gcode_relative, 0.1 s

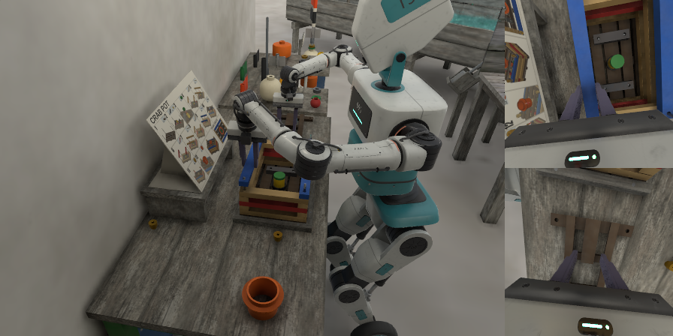R 318 -398 78, 0 0 -100, 97 -22 0, 56. L 503 -6 168, -4 -17 -99, -97 25 0, 31. Base. Camera 548 1055 900, -4 -81 -58, -100 5 -1

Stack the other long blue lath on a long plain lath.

T1 G91 G1 X0.0 Y0.0 Z-7.0
T2 G91 G1 X0.1 Y0.0 Z-6.5 A0.0 B0.0 C0.0 S17.1
